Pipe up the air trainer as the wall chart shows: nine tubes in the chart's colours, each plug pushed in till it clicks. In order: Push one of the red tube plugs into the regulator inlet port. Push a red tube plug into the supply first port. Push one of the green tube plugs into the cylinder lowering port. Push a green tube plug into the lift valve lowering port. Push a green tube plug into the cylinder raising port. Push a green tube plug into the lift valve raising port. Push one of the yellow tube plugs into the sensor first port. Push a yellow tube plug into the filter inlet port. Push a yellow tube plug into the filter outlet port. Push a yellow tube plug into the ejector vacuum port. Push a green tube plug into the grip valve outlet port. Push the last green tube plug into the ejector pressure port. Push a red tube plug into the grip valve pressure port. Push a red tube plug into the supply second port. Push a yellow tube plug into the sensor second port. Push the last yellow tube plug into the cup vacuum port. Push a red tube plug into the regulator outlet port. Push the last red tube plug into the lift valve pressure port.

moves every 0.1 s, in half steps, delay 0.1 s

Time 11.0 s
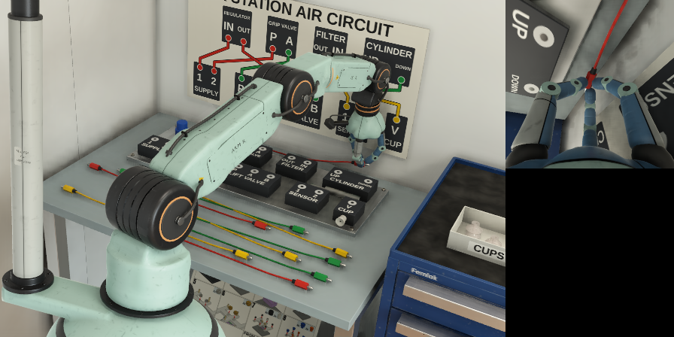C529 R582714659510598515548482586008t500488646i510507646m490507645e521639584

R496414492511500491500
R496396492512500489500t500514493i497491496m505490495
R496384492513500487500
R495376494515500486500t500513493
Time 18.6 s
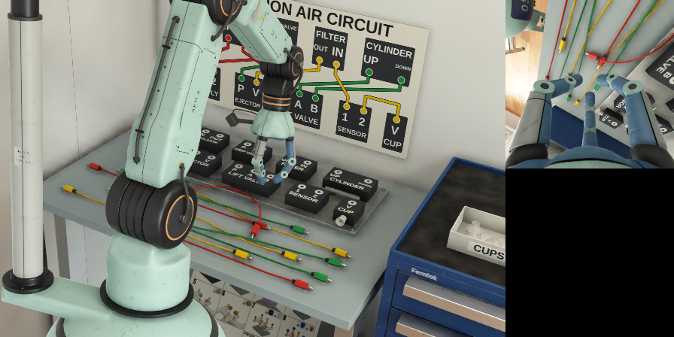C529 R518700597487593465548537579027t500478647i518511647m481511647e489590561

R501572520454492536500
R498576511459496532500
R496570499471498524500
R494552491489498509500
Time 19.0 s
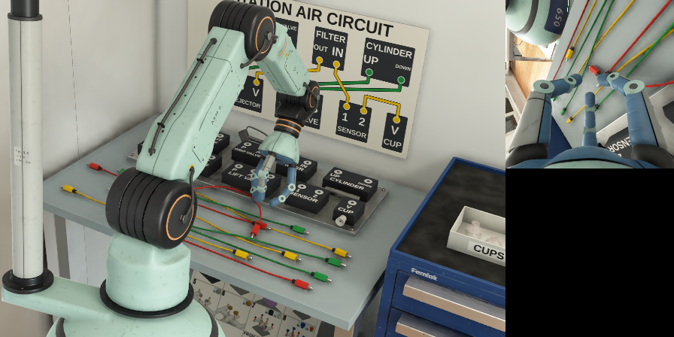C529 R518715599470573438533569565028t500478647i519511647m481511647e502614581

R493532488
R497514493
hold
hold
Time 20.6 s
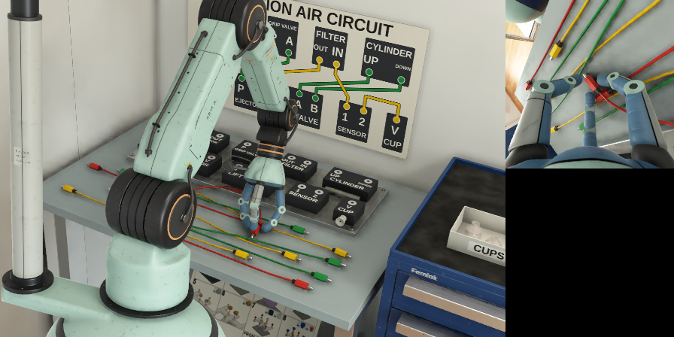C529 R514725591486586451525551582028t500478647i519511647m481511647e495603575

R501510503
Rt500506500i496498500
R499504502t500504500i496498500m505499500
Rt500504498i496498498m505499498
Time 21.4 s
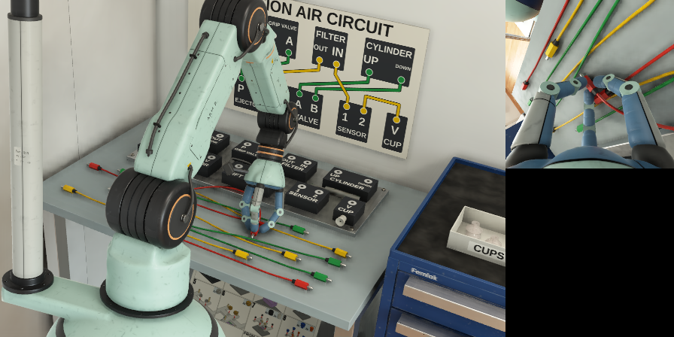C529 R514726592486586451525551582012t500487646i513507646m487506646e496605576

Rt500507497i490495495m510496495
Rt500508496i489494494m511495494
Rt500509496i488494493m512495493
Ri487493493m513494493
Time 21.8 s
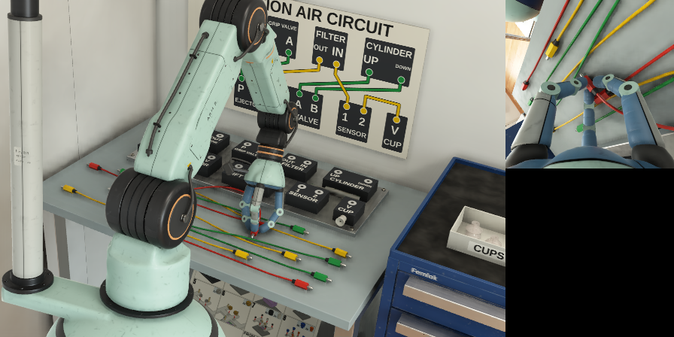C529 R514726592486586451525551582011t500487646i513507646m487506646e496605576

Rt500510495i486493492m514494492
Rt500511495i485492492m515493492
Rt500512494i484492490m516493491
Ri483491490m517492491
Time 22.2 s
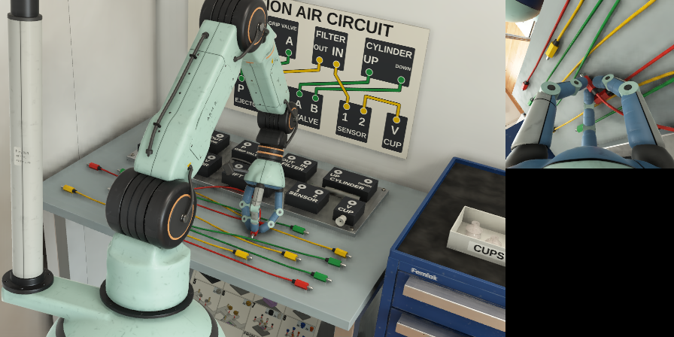C529 R514726592486586451525551582011t500488646i513507646m487505645e496605576

Rt500513493i482491489m518492489
Rt500514493i481490489m519491489
Ri480490488m519491488
Rt500515492i479489487m520490487
Rt500513493i482491489m518492489
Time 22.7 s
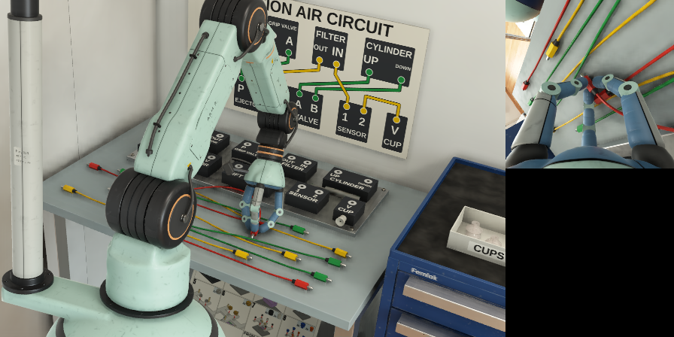C529 R514726592486586451525551582010t500488646i512506645m487505645e496605576

R500500500t500506497i492496496m508496496
R500498500t500499500i501500500m500501500
R500494500t500497500i503501500m498502500
R500492500t500495500i504502500m496502500
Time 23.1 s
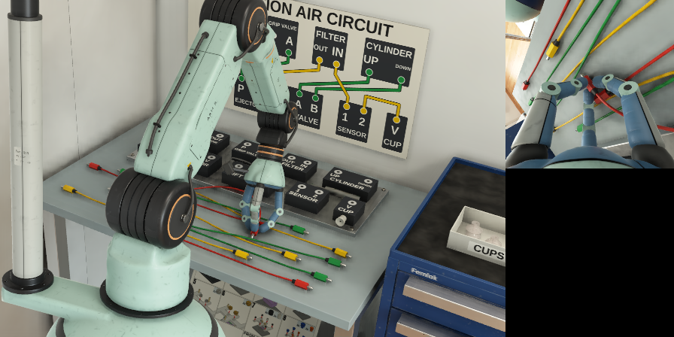C529 R514726592486586451525551582011t500488646i513507646m487505646e496605576

R502486504t500492500i505504500m494504500
R503478509t500493501i505504501m495505501
R508478524i503503501m497503501
R511482537
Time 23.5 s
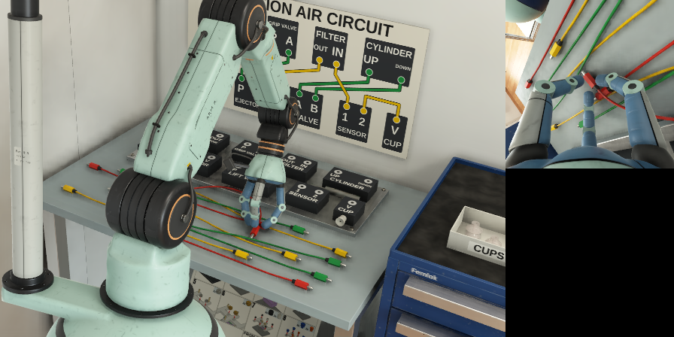C529 R514723593486586451525551582024t500480646i518510646m482509646e495603575

R509490530m500501500
R504498515
hold
R500500500
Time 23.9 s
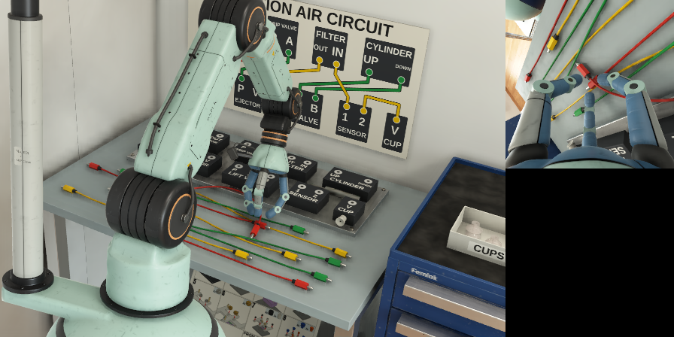C529 R516720599486586451525551582028t500479647i519511647m481511646e495605576

hold
hold
R494508484
R490516469500502500500
R489520466
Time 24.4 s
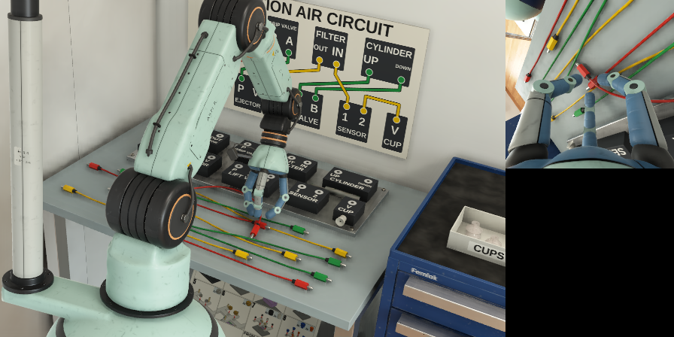C529 R515722596486586451525551582028t500479647i519511647m481511646e495604576

R492518473500502500500
R496514485
R499510494t500505500i496497500m504498500
R499508497
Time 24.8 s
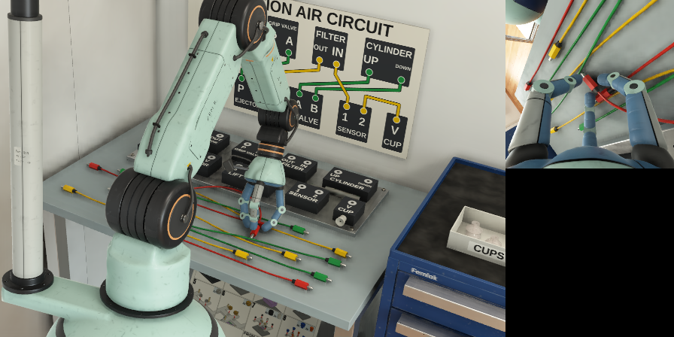C529 R514725592485586451526551582028t500479647i519511647m481511646e496604575

R500508500t500505500i495497500m504498500
Rt500504500i495498500m504498500
Rt500501500i498500500m502499500
Rt500507497i491496496m508496496
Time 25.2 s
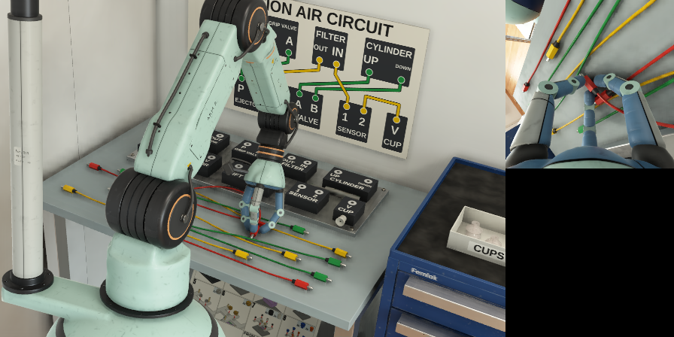C529 R514726591485586451526551582016t500484647i514507647m485508646e496605576

Rt500516491i480490487m519489488
Rt500524485i471484477m529484478
Rt500521487i472485478
Rt500519489m528486479
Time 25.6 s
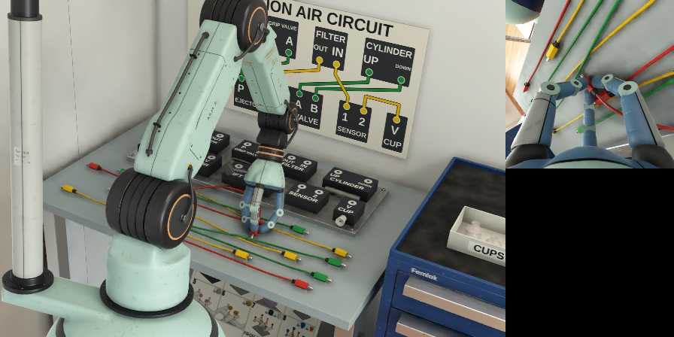C529 R514726591485586451526551582009t500489644i512505645m487506645e496605576

Rt500518489
hold
Ri472487479m528487479
hold
R502500501
R502486501
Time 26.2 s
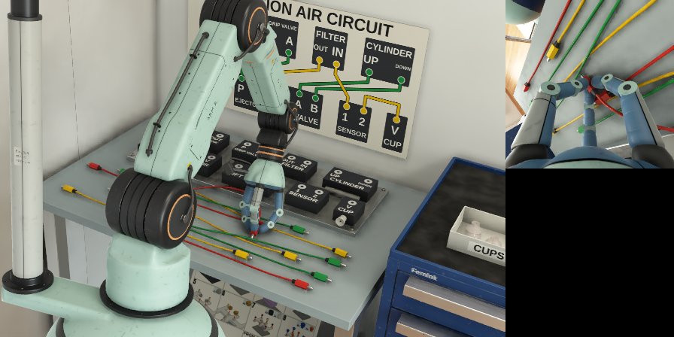C529 R514726591485586451526551582008t500490644i512505645m488506645e496605576

R499468504502500501500
R495440518505496506500t500513492i471488478m529487478
R490422539511490512500t500511494i473492481m529486477
R482432570521480522500
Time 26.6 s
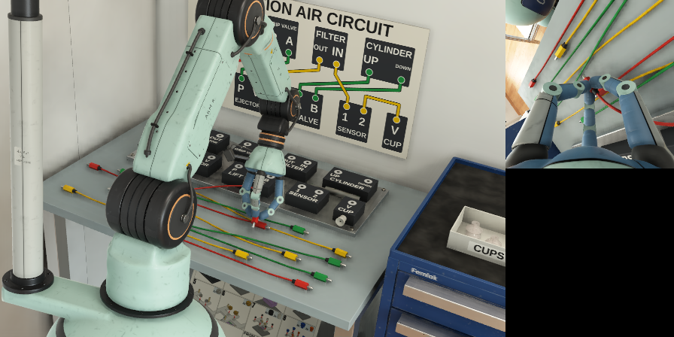C529 R513717594484587453522549584004t500494641i510502644m488506645e494601573

R474448598530472530500t500510494i472493480
R471466613534468533500
R469476620535466534500
R468482618539464531500t500510494i471494480m530486476
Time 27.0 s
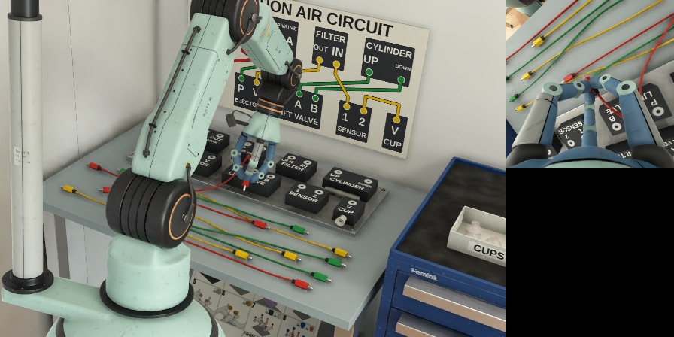C529 R507706616473591468494532595004t500494642i510502644m488506645e492599572

R468484618542464531500
R467486620546462529500
R468490618548462525500
R468492618550464522500t500509495i470495479
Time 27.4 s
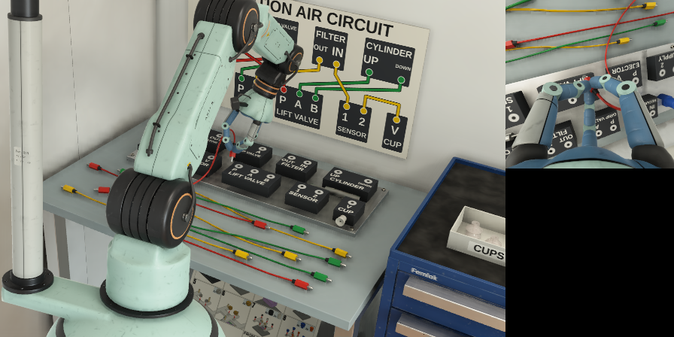C529 R498702646458590489459492591004t500494642i510502644m488507645e493609581

R469494617550466519500
R467496616551466518500
R468500611553466514500t500508496
R468504611554468510500
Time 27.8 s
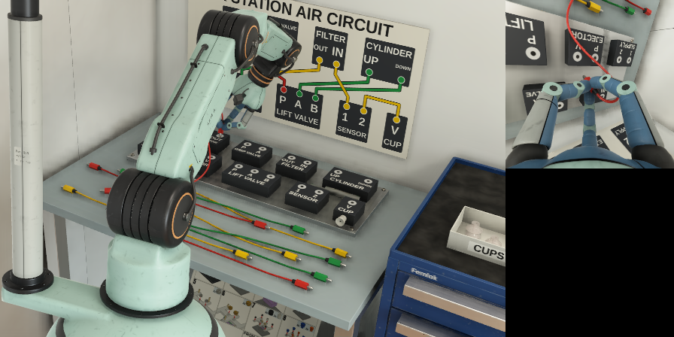C529 R492700668448585505443460572004t500494642i510503644m488507645e494617588

R467510606552472509500t500507496i469496479
R471524589546476507500
R474534570538482504500
R481536543523492501500
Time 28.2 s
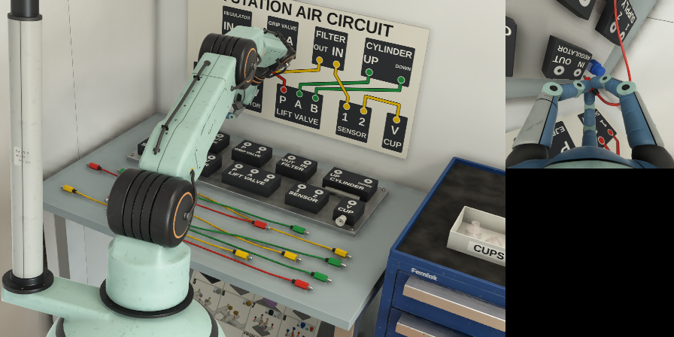C529 R484704691440576523433436537004t500494642i510503644m488506645e494635597

R489532517t500506497i469496478
R495522504i468497478
R499514502
Rt500505497
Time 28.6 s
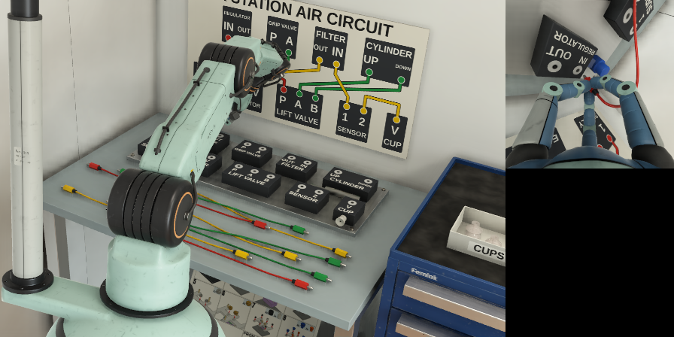C529 R482709693439575526433434534004t500494642i510503644m487506645e493638598

Rm531487475
Rt500505498
hold
Rt500504498
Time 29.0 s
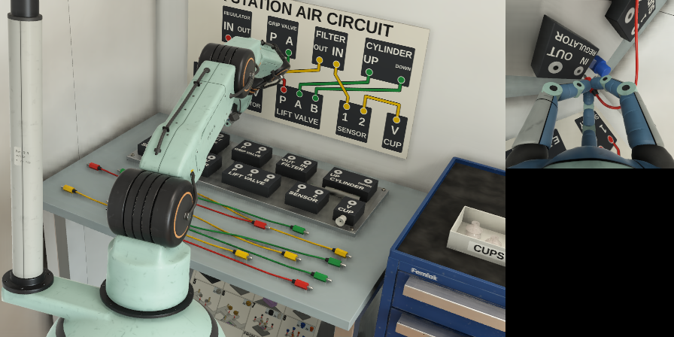C529 R482709693440575526433434534004t500494642i509504644m487505645e493638598

hold
R500500500501498498500m532488474
R500500500502494494500
R498500499502490487500t500503499
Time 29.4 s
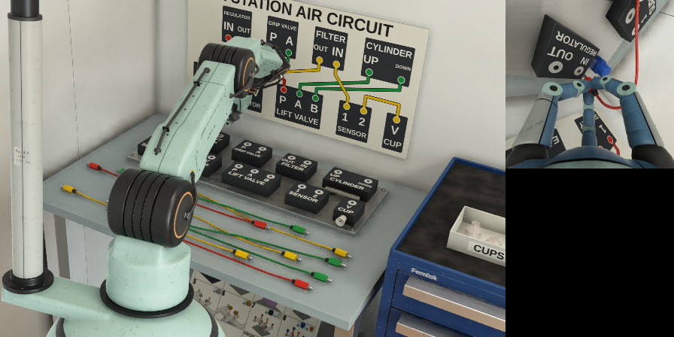C529 R482709693440576526432435533004t500494642i509504644m487505645e493638598

R499500497503490485500m533488474
R499498497503490485500
R500504500502492489500m533489474
R500508500501498496500
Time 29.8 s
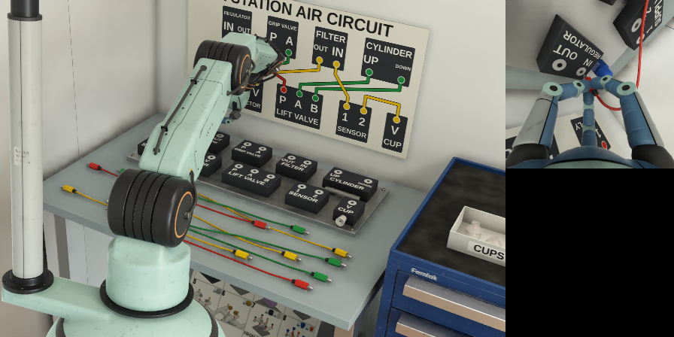C529 R482709693446581523423442526004t500494643i509504644m487505645e491636598

R500512500i468496477
R500510500t499502499m533489473
R500512500t499502499
R500512500t499502499i468495477m534489473
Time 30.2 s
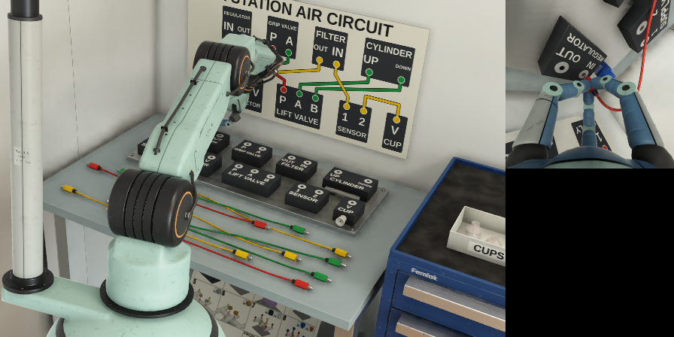C529 R482712693447582523422443526004t500494642i509504644m487505644e491637599

R500508500t499502499i469496478
Rt499502500m534490473
Rt499501500
Rt499501500
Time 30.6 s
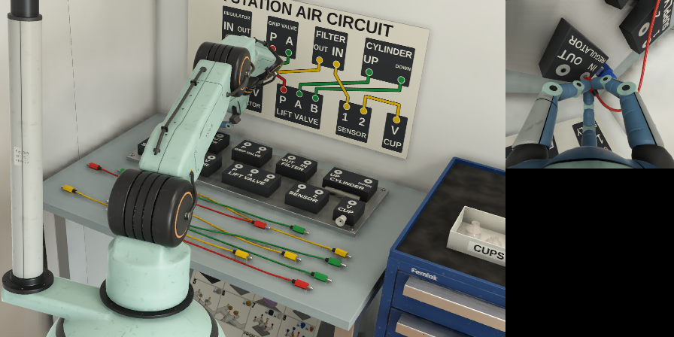C529 R482713693447582523423442526004t500494642i509504644m487505644e491638599

Rt499501500i469496479
R500510500t499501500
R500514500t499501500m535490472
R500518500t499501500
R500520500t499500500i470496479
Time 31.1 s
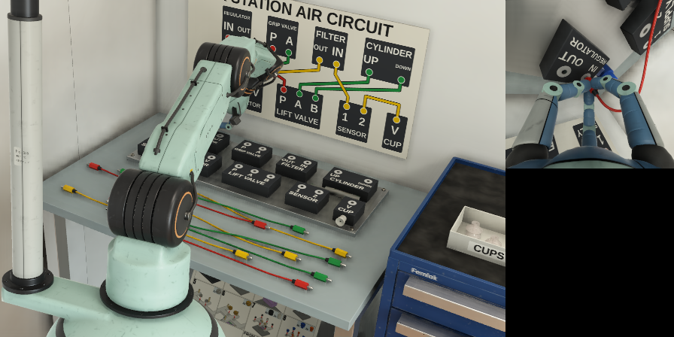C529 R483714693447582523423442526004t500494642i509504644m487506644e491638599

R502522501t499500500
R500524500t499499501
Rt500514491i475486481m526485481
R499522502
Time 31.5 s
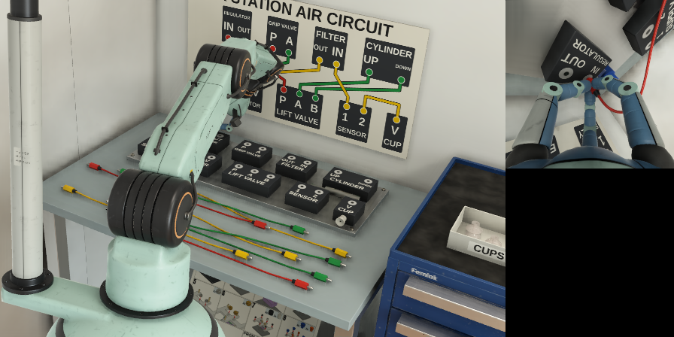C529 R483714693447581524423442526005t500494642i510506644m488508644e491639599

hold
Rt500509493i474485480m527487481
R498508499t500507495i475487481m526489482
hold
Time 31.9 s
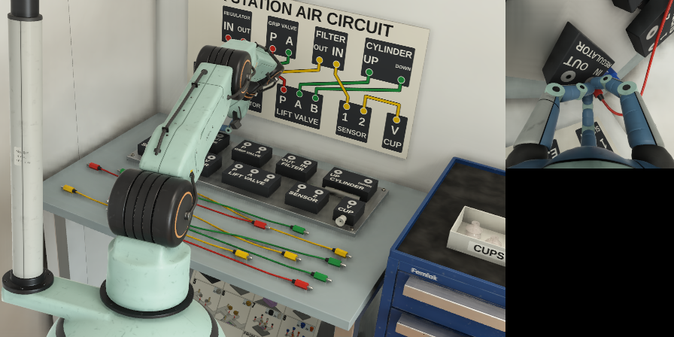C529 R483716693447581523423442526000t500500639i510504643m488503643e491640600

Ri475488481
hold
R498510499
R498514499
hold
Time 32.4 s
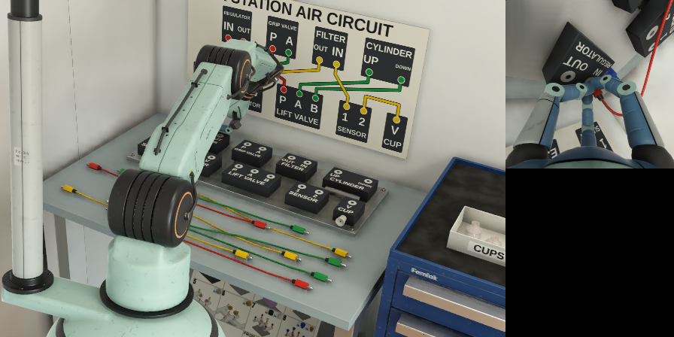C529 R483716693447581524423442526000t500500639i510504643m488502643e491639599

hold
hold
hold
R500510500
R500512500
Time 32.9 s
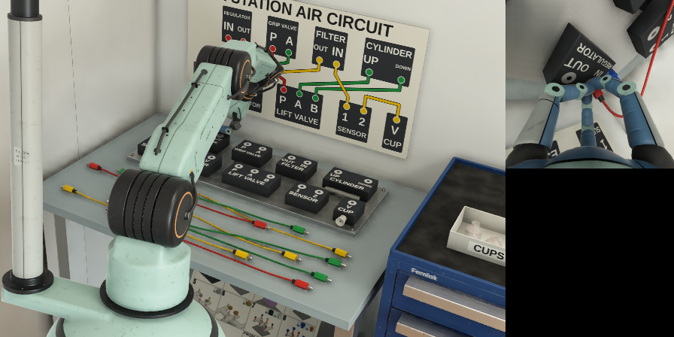C529 R483717693447581523423442526000t500500639i510504643m488501643e492640600

R498514499
R497514501
hold
hold
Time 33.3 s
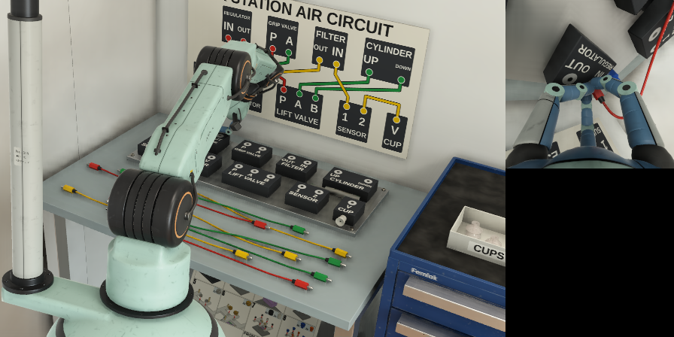C529 R483717693447581524423442526000t500500639i510504643m488500643e492640600

hold
R500512500
R500514500
R498516499
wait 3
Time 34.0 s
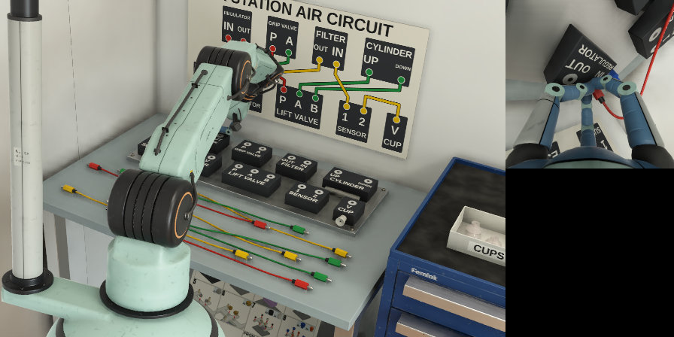C529 R483717693447581524423442526000t500500639i510504644m488500643e492640600

R499518502
R499520502
R498522499
hold
R497522501
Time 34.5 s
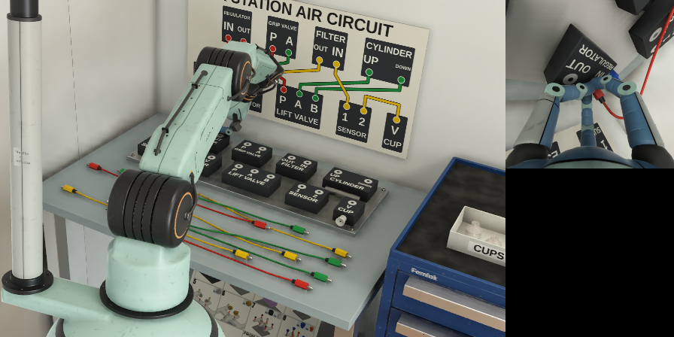C529 R483717693447581524423442525000t500500639i510504644m488500643e492640600

hold
hold
R497510501t500504497i478488484m522491486
R497500501t500494502i489495493m511498494
R497494501t500483507i504504501m496506502
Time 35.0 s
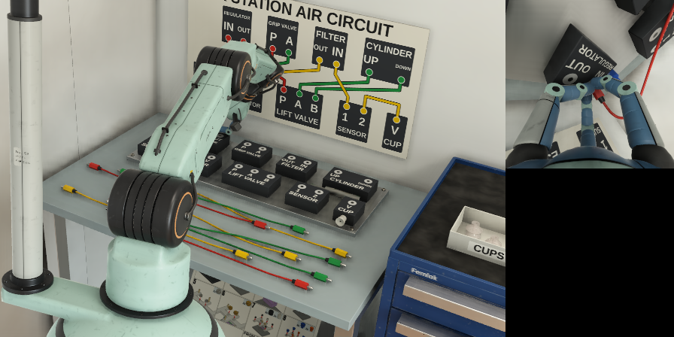C529 R483717693447582523423442526000t500498639i510503644m489500643e491640600

R500490500t500479507i509508503m492511504
R500490500m492512504
R500496500t500488504i509507503m493509503
Rt500490503i504502501m497504501
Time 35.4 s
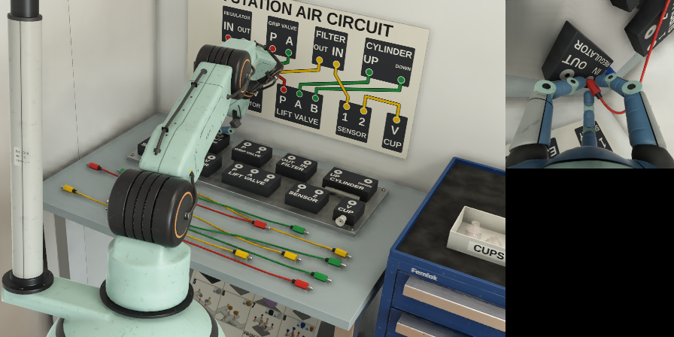C529 R483715693447582523423442526021t500484644i517510646m482509646e491639599

Rt500490504m499501500
Rt500489504
Rt500489504i499500500
R503504499501500503500t500488504
R502500501502504516500t500487505
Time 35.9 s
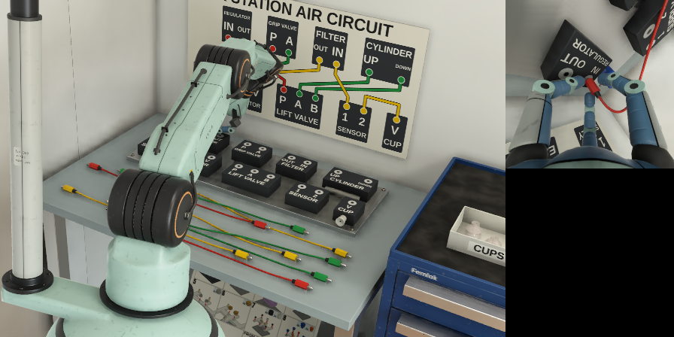C529 R483715693447581523423442526026t500482645i519511647m481511646e491639599

R501500503502508526500t500487505
R499502502503506521500t500488504
Rt500500502i496497500m504498500
Rt500504500
